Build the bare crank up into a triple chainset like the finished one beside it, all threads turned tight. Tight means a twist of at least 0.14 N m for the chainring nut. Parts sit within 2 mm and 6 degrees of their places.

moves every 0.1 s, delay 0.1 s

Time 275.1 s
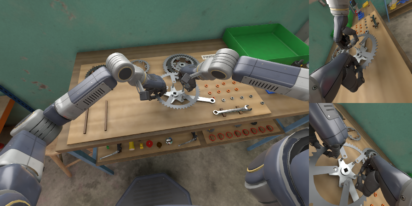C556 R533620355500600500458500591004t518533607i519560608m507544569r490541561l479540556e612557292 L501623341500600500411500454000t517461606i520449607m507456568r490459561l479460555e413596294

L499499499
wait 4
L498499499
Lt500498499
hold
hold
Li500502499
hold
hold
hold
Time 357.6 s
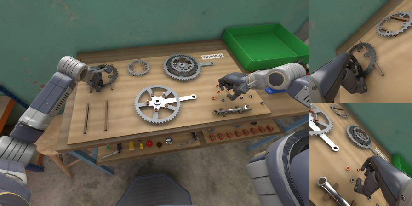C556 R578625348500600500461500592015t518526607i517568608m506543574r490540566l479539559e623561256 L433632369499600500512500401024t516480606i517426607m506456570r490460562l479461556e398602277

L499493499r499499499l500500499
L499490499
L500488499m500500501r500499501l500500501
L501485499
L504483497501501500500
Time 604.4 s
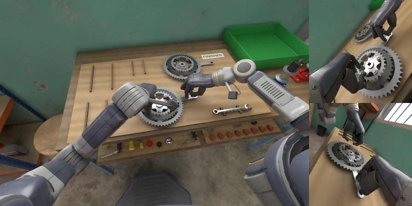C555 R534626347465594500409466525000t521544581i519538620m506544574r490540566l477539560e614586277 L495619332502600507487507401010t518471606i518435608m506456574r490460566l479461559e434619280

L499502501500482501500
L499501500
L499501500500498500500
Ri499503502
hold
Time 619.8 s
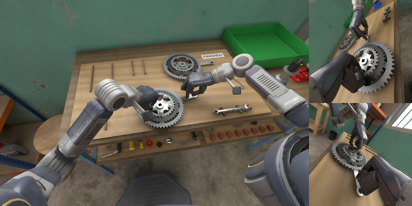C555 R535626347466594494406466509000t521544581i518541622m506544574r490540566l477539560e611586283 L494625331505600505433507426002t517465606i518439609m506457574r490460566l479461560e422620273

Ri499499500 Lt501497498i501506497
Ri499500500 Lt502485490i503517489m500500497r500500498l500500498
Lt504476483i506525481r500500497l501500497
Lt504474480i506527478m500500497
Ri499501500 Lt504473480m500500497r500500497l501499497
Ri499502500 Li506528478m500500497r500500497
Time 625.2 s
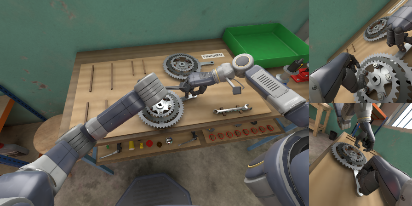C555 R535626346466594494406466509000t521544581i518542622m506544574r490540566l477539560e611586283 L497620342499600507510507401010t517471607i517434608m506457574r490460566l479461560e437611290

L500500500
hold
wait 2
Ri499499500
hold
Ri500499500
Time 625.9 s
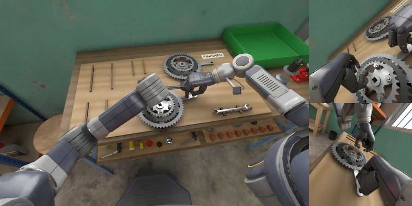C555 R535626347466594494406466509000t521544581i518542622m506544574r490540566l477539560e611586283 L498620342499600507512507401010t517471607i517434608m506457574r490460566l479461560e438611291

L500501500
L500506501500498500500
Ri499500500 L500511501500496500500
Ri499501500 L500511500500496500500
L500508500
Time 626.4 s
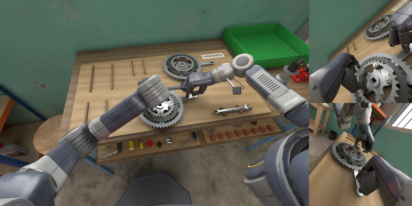C555 R535626347466594494406466509000t521544581i518541622m506544574r490540566l477539560e611586283 L498622342499600507515507401010t517471607i517434608m506457574r490460566l479461560e438612290

Ri499502500 L500505500
Ri499502501
hold
Ri499501501
Lt500498500i500503500
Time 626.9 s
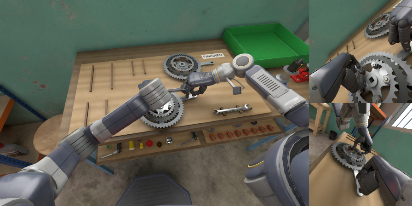C555 R535626347466594494406466509000t521544581i518542622m506544574r490540566l477539560e611586283 L498625342499600507517507402010t517471607i517434608m506457574r490460566l479461560e438613289

Ri499502500 L499500501t500495498i501505498m500500499r500500499l500500499
Ri499503500 Lt500499500i500502500m500499500r500501500l500499500
Ri498506501 L499501501t501494497i501506497m500499499r500500499l500499499
Ri497507502 Lt502487494i503513494m500500497r500500497l501499498
Ri497508502 L499502500t500501500i500501500m500500501r500499500l501500500
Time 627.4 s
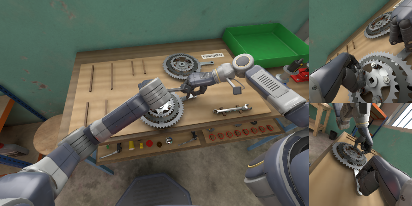C555 R535626346466594494406466509000t521543581i518542622m506544574r490540566l477539560e611586283 L498625343499600507516507402005t518468606i518438607m506456574r490460566l478461559e438613289

Ri497508502 L499502500t500496498i500505498m500500498r500500498l501500499
Ri497509502 Lm500500497r500500497l500500498
Ri497510502 L499502499t500496499i500505499m500500497r500500497
L499502499t500498500i500504500m500500497r500500497l500500498
Ri497511503 Lt500499500i500503500m500500497r500500497l501499498
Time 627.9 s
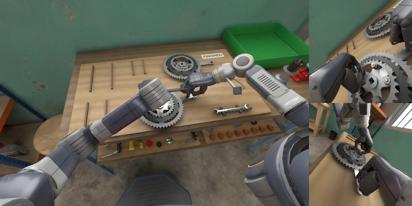C555 R535626347466594494406466509000t521543581i518543623m506544574r490540566l477539560e611586283 L497625343499600507516507402002t518465604i518440606m507456570r490460562l479460556e438613289

Ri496511503 Lt501498500i501504499l500499498
Ri496512503 Lt501489495i502512493m500500498r500499498
Lt503479488i505520486m500499498l500500499
Ri496513503 Lt504473482i506525480m500499498r500499498l500500498
Lm500499497l500499498
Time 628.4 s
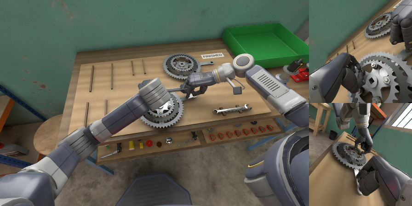C555 R535626347466594494406466509000t521543581i518544623m506544574r490540566l477539560e611586283 L497625343499600507516508402001t518465605i518441607m507456567r490459559l478459554e437613289

Ri496514504 Lt504472481i506527479
Lm500500498r499499498l500499499
Lt504473480i506527478l500500499
Ri496514504 L499503499499502500500i506528477
L499503500499519500500
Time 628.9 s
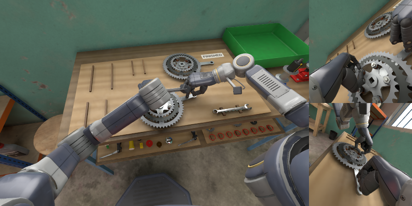C555 R535626347466594494406466509000t521544581i518545623m506544574r490540566l477539560e611586283 L497625343499600507516508402001t518464606i519440608m507455563r490458556l478458552e437613289

L498503500499539500500e468505486
Ri496515504 L498503501500549500500
Ri495515504 L499503501500551500500
L499503501500551500500
Ri495516504 L500503501500551500500
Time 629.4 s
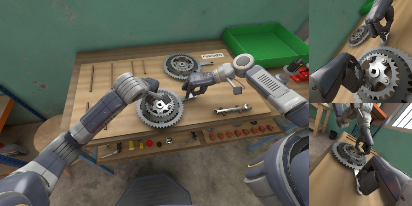C555 R536626347466594494406467509000t521544581i518545623m506544574r490540566l477539560e611586283 L497625343503600506452506413001t520463605i518440608m507455563r490458556l478458551e424614284

Ri495517504 L500503501500551499500
L500502501500550499500
L500502501500541499500
Ri495518504 L500502500500530499500
Ri495519504 L500502499500522500500
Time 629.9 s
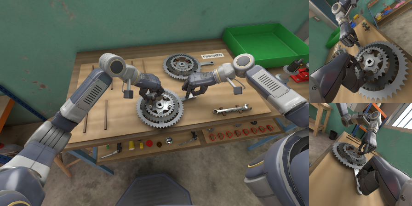C555 R536626346466594494406467509000t521544581i518545624m506544574r490540566l477539560e611586282 L497625344507600501402507481001t522463606i518439608m507455563r490458556l478458551e418605291

L500502499500517500500
Ri495519504 L500502498500510500500t497474480i507529475r500499500
Ri495519504
Ri495520503
hold
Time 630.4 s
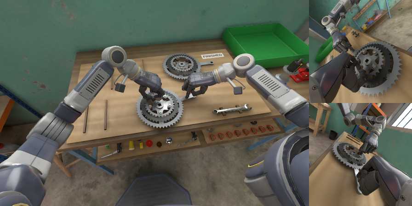C555 R536626346466594494406467509000t521544581i517546624m506544574r490540566l477539560e611586282 L497625344507600500400507505001t523463606i518439608m507455563r490457556l478458551e420601295

Lt499479485i506525481
Ri494520503 L500502500t499491495i502511494
Ri494520503 L500501500t500501500i500499500
L499499500500501500500t500502500i500498500
Ri494521503 L499497500500499500500t500503500i499496500e497497501
L499497500500486500500t500505500i499495500e492504493
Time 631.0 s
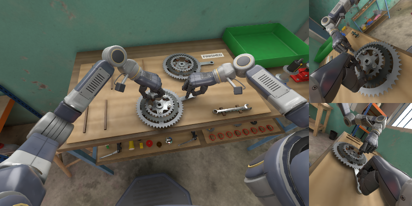C555 R536626346466594494406467509000t521544581i517547624m506544574r490540566l477539560e611586282 L498624344506600500400506506003t523465606i518439608m507455563r490457556l478458551e420601295

L498498499500472500500t498506501m500501504r500500503l501501503
L498501498500465499500t496505500i500499500m500502507r500500504l500501503
L498502499500465499500t496503500m500501509r500501503l501502506
L499502500500477500500t497501500r500502506
Ri494522504 Lt498500500m500499504l500500503
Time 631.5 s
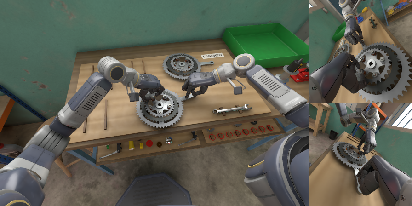C555 R536626347466594494406467509000t521544581i517547624m506544574r490540566l477539560e611586282 L497624344506600503411507455010t519471606i517435608m507457571r490458560l478460556e417607288

L499501500500499500500r500500503l500500502
Lr500500502l500500502
Ri495519504 Lt499497500i500503500m500500501r500501502l501501502
Ri495520504 L499501500t500495499i501505498r500501501l501500501
Ri494521504 Lt500498500i501503500r500500501
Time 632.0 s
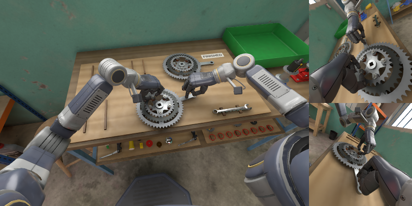C555 R536626347466594494406466509000t521544581i517548624m506544574r490540566l477539560e611586282 L497624344506600504412507452008t518470606i518436608m507456574r490460565l478461559e417608287

L500502500t501495498i501505497m500500499r500500499l500500499
Lt500501501i500500501m499500500r500500501l500501500
Ri495520504 L499502500t500498499i500504499m500500499r500500499l500500499
L498503500t499502501i499498501m500500501r500500501l500500501
Ri495519504
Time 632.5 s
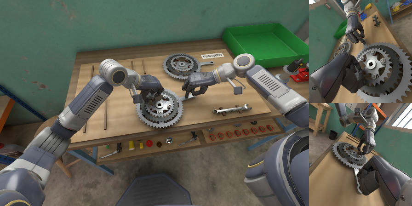C555 R536626347466594494406466509000t521544581i517548624m506544574r490540566l477539560e611586282 L498625343506600503412507452003t518466606i518440607m506457573r490460565l478461559e417609287

hold
Ri495518503 Li500499501
Ri495517503 Lt500502502
Ri495516503 Lt500499502i500503501
Ri496515504 Lt500497501i500505500
Ri496513504
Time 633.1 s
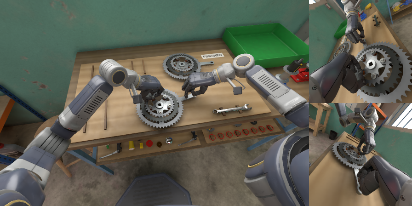C555 R536626347466594494406466509000t521544581i517548623m506544574r490540566l477539560e611586283 L498625343506600504412507452003t518466606i518439608m507457574r490460566l478461560e417609287

Ri496512504 Lt500501500i500501499
Ri497510504 Lt501491495i502510494m500500499r500500499l501500499
Ri497509503 Lt503480487i505520486m500500497r500500497l501500497
Ri497508503 Lt505472480i507527479
Ri497507502 Lt504473480m500500497r500500497
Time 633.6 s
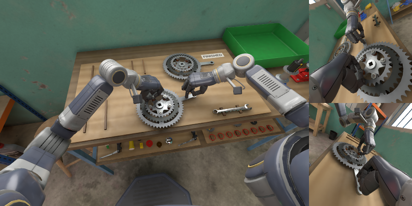C555 R535626347466594494406466509000t521544581i518546623m506544574r490540566l477539560e611586283 L498625343506600503412507452001t518464605i518440608m507456573r490460564l479461558e417609287

Ri498506502 Li507527478m500500497r500500497l501499497
Ri498505502 Lt504473479m500500497
L498502500500501500500m500500497r500500497
Ri498505502 L498502501500514500500i507528478m500500497r500500497l500500498
L499501501500528500500
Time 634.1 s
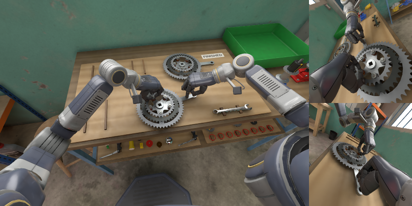C555 R535626347466594494406466509000t521544581i518544623m506544574r490540566l477539560e611586283 L498625343506600503411507456000t518463606i518440608m507456568r490460560l479460555e417609287

Ri498508502 L499501501500530500500m500500497r500499497l500500498
L500501500500526500500
L500501499500521500500i507529477m500500497l500499498
Ri498508502 L500501499500517500500
L500501499500511500500i507529476m500499498r500499499
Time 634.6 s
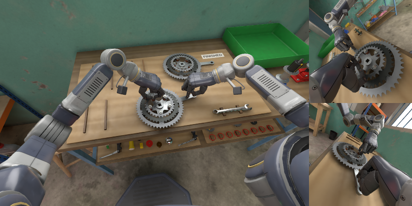C555 R535626346466594494406466509000t521543581i518544623m506544574r490540566l477539560e611586282 L498625344507600501400507500000t524463606i518439609m507456564r490459557l479460552e419602293

Ri497509502
hold
Ri497510502 Lt497474479r499499499l500499499
Ri497511503 Lt499478484i506525481l500499500
Lt498491495i502511495r500499500
Ri497512503 Lt500501500i500499500r501501501l500501501
Ri497512503 Lt500502500i500498500
Ri497513503 L499502499t500503500i499496500
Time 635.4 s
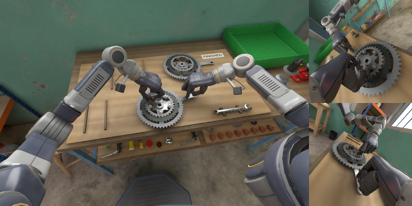C555 R535626346466594494406466509000t521543581i518545623m506544574r490540566l477539560e611586282 L498625344507600500400507506001t524464606i518439609m507455563r491458557l478459551e420601295

Lt500505500i499495500e497498500
Lt498508502i500495500m500501505r499500503l500500502
Ri496514503 Lt495509502i499496499m500501506r499501504l501502503
Lt493508501i500500499m500499507l501501505
Lt493506501m500500506r500501505l501501503
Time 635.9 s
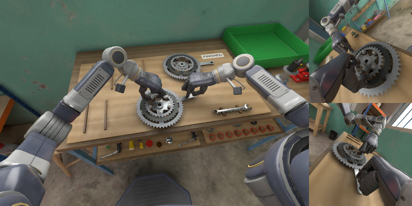C555 R535626347466594494406466509000t521543581i518545624m506544574r490540566l477539560e611586282 L498625344507600500400507506010t521470606i517433608m507456567r490459560l478460554e419600295

Ri496514503 Lt494504501i500502500m500500505r500500504l500500502
Ri496515503 L498500500m500501504r500500504l500500502
L498499500
L499496501t499501501r500500502
Ri496516504 L499492501t500500501l501500502
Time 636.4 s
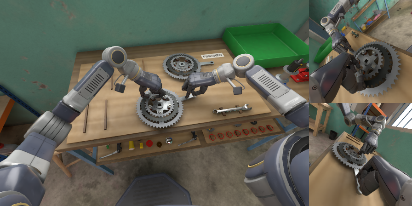C555 R536626347466594494406466509000t521543581i518546624m506544574r490540566l477539560e611586282 L497625343506600500400506506014t514474606i517435608m507457574r490460565l478461558e419600295

L500490500500495499500t502497500
L500490499500489499500t503497500
Ri496516504 L502492500499480500500
Ri496515504 L506493500500472500500
L510496499500465500500
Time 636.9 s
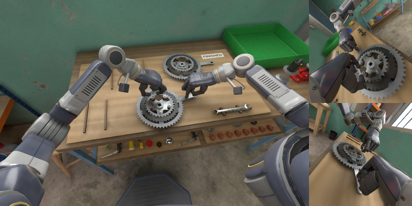C555 R536626346466594494406466509000t521544581i517547624m506544574r490540566l477539560e611586282 L499620344506600501402507484011t517472607i517435608m507457574r490460566l479461560e418601294

L513498499500460500500
Ri496516504 L515499499500457500500
L515500499500456500500
L514501500500456499500e527502509
L513502500500458500500e532498512
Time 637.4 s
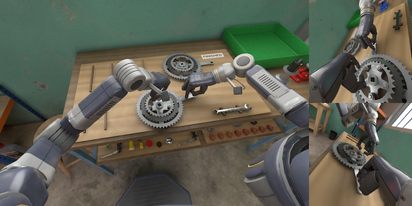C555 R536626347466594494406466509000t521544581i517547624m506544574r490540566l477539560e611586283 L506619343504600505441506419011t517472607i517435608m507457574r490460566l479461560e423606292

Ri496515503 L509502500501469500500e528497509
L504502501501482500500e517499505
Ri496515503 L500502501500492500500
Ri496515504
Ri497512504
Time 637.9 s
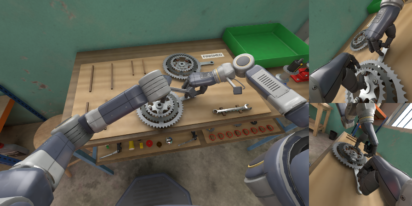C555 R535626347466594494406466509000t521544581i517548623m506544574r490540566l477539560e611586282 L510620343501600507478507403011t517472607i517435608m507457574r490460566l479461560e434605296

hold
Ri497511503
Ri497512503
Ri497511503
Ri497512503
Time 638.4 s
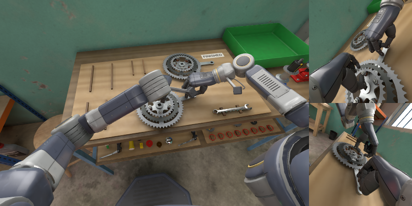C555 R535626347466594494406466509000t521544581i517547623m506544574r490540566l477539560e611586282 L510620343501600507478507403011t517472607i517435608m507457574r490460566l479461560e435605296

Ri498508502
Ri497510503 L499501500
Ri498505502 L498505500500495500500
Ri498504502 L498511499500489500500
Ri499503502 L499512499500491500500
Ri498506503 L499509500500496500500
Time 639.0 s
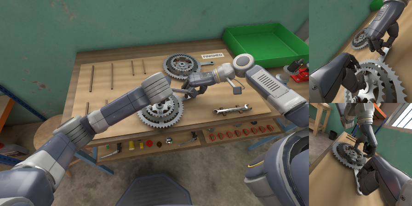C555 R535626347466594494406466509000t521544581i518546623m506544574r490540566l477539560e611586282 L510622343501600507485507401011t517472607i517435608m507457574r490460566l479461560e436606295

Ri498504502 L499505500
Ri499501500
hold
hold
Ri499503501 L500500501t500499500i500503500
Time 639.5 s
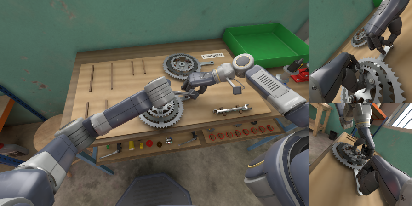C555 R535626347466594494406466509000t521544581i518544623m506544574r490540566l477539560e611586282 L509625343500600507489507401011t517472607i517435608m507457574r490460566l479461560e437607294

Lt501498499i501503499
Ri499502501 L501501500t501489495i502511495m500500498r500500498l500500498
L500501500t500497499i500502499m499500500r500500499l500501500
Ri499501500 L499502500t501491496i501509496m500500498r500500498l500500499
Ri500499500 L499502499t501492496i502510495m500500497r500500497l500500497
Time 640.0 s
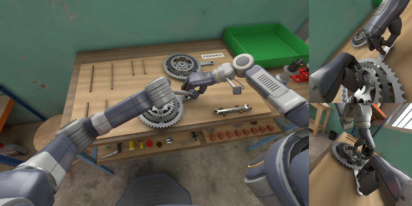C555 R535626347465594494406466509000t521544581i518544623m506544574r490540566l477539560e611586282 L510625344500600507489507401002t518465604i518440606m507457573r490460565l479461558e437607294

L500502499t501493497i502509496l501499497
Lm500500497r500500497
Ri500496498 Lt500496499i501507498m500500497r500500497l501499498
Lt500498500i500505499m500500497l500500498
Ri501496498 Lt500497499i500506498m500500497r500500497l500500498
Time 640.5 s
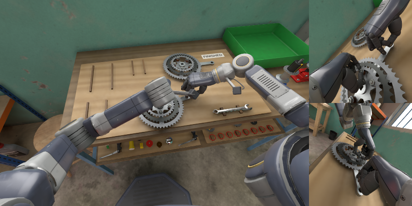C555 R535626347466594494406466509000t521544581i518543622m506544574r490540566l477539560e611586282 L510625344501600507489507401001t518465605i519441606m507457568r490460561l479460555e437607294

Lt502487493i503514492r500499498l500499498
Lt503477485i505522484m500499498
Ri501496498 Lt504474482i506525481m500499498r500499498
Ri501495498 Lt504473481i506526480m500499498l500499499
Li506527480m500499498r500499498
Ri500494497 Ll500499499
L500503499i506527479
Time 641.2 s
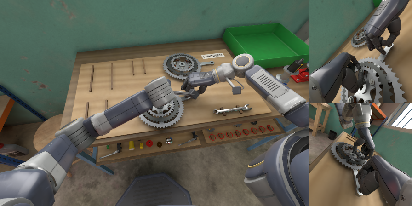C555 R535626347465594495406466509000t521544581i519542622m506544574r490540566l477539560e611586282 L510625343501600507489507401001t518464605i519440607m507455564r490459557l478459552e437607294

L500503499500503500500r499499499l500500499
L499503499499517500500
L499503500499532500500e473500494
L499503500500538500500
L499503500500539500500
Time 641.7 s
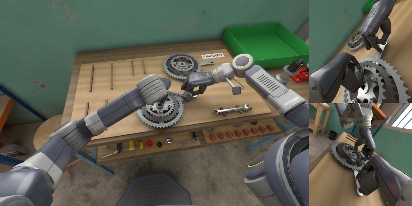C555 R535626347465594494406466509000t521544581i518542622m506544574r490540566l477539560e611586283 L510625344502600506465507407001t518464605i518440607m507455563r490458556l478458551e431607293

L500503500500540501500
L500503500500540500500
L500503500500540500500
L500502500500538500500
Ri501495497 L500502499500524499500
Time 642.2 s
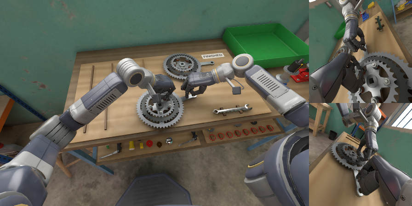C555 R535626347465594494406466509000t521544581i518541622m506544574r490540566l477539560e611586282 L510625344506600503411506455001t519463605i518440607m507455563r490458556l478458551e422602294

Ri501494497
hold
hold
Ri500494497 L499501499t502480487i505523485
Ri500491496 L499500499t500492496i501509496
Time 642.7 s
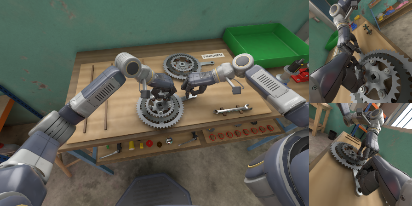C555 R535626347465594495406466509000t521544581i520541621m506544574r490540566l477539560e611586282 L510625344507600502404507474001t519463606i518440607m507455563r490458556l478458551e422600296

Ri500495498 L499498499t500501500i500499500
Ri502494497 L499497499500497500500t500502500i500498500e497497501
L499497498500480500500t501504500i500496499
Ri502494497 L498498498500461501500t500506500i499495500m500500501
L499499498500453500500t500506500i500497500m500501505r500502503l500501501
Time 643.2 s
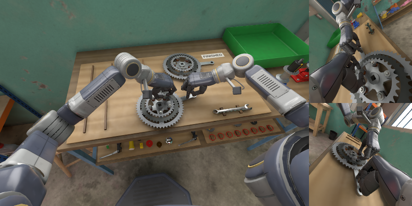C555 R535626346466594494406466509000t521543581i519539621m506544574r490540566l477539560e611586282 L510624344506600503408507462004t518465606i518438608m507455563r490458556l478458551e421601295

L501500499500451500500t499504500i500499500m500502507r500502506l501502505
Ri501496498 L502501499500450500500m500502508r500502505l500502504
Ri501497498 L502503499501451500500t499501501m500500506l500500504
Ri500498499 L501502499501466500500r500500502l500501504
Ri500499499 L500501499500486501500l501501504
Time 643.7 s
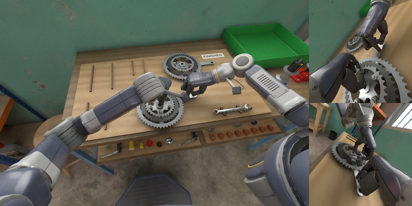C555 R535626347466594494406466509000t521543581i519539621m506544574r490540566l477539560e611586283 L510624343502600507473507404010t518471606i518435607m507457572r490460561l478460555e432606294

Ri499501500 Lm500500501r500500502
Lr500500502
Ri499502501 Lr500500502
L500500500r500500502
hold
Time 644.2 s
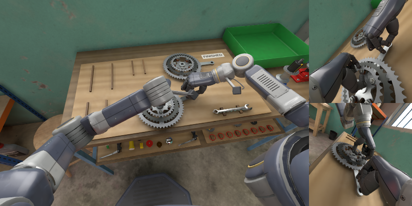C555 R535626347466594494406466509000t521544581i519540621m506544574r490540566l477539560e611586283 L510624343501600507485507401010t517471607i518435607m507456574r490460565l479461559e435606295

L501501500
Ri498502501
hold
L499500500
Ri497505501
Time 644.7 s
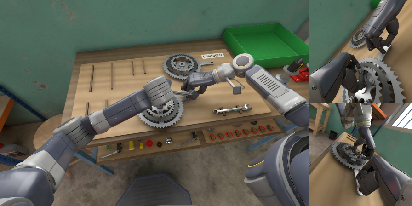C555 R535626346466594494406466509000t521543581i518541622m506544574r490540566l477539560e611586283 L510625343500600507485507401010t517471607i518435607m507456574r490460566l479461559e436606295

Ri497506501 Lt500498500i500501500
Ri497507502 L499501501t501492497i501507497m500500499r500500499l500499499
Ri496508502 L498502501t500497499i500502500m500500501r500500501l500499500
Ri496508502 Lt501492496i501508497m500500499r500500499l500500499
Ri496509502 L499501500t501490496i502509496m500500497r500500497l501500497
